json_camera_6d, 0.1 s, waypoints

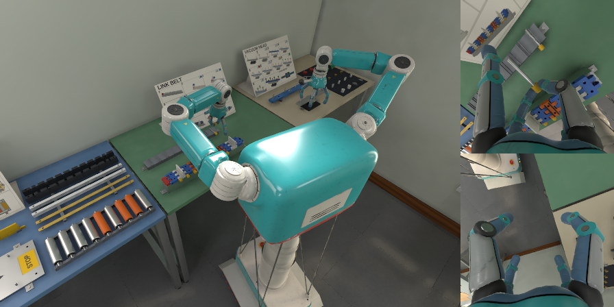R 403 -265 1290, 0 72 70, 44 -63 64, 96, tips 0 -55 123, 55 0 123, 0 54 123, -55 0 123. L -72 -149 1309, -16 58 80, 76 -45 48, 7, tips 0 11 123, 81 0 120, 0 -10 122, -77 0 121. Base. Camera 951, 2 -72 -70
{"right": {"position": [0.403, -0.265, 1.290], "rotation": [-0.896, -0.312, 0.316, 0.444, -0.626, 0.642], "gripper": 0.096, "thumb": [0.000, -0.055, 0.123], "index": [0.055, 0.000, 0.123], "middle": [0.000, 0.054, 0.123], "ring": [-0.055, 0.000, 0.123]}, "left": {"position": [-0.072, -0.149, 1.309], "rotation": [-0.635, -0.679, 0.369, 0.756, -0.448, 0.477], "gripper": 0.007, "thumb": [0.000, 0.011, 0.123], "index": [0.081, 0.000, 0.120], "middle": [0.000, -0.010, 0.122], "ring": [-0.077, 0.000, 0.121]}, "base": [0.000, 0.000, 0.000]}

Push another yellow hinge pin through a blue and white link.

{"right": {"position": [0.403, -0.265, 1.290], "rotation": [-0.903, -0.301, 0.307, 0.430, -0.635, 0.642], "gripper": 0.097, "thumb": [0.000, -0.056, 0.123], "index": [0.055, 0.000, 0.123], "middle": [0.000, 0.053, 0.123], "ring": [-0.055, 0.000, 0.123]}, "left": {"position": [-0.042, -0.134, 1.283], "rotation": [-0.640, -0.679, 0.359, 0.750, -0.453, 0.481], "gripper": 0.000, "thumb": [0.000, -0.003, 0.115], "index": [0.085, 0.000, 0.117], "middle": [0.000, 0.007, 0.111], "ring": [-0.076, 0.000, 0.122]}, "base": [0.000, 0.000, 0.000]}
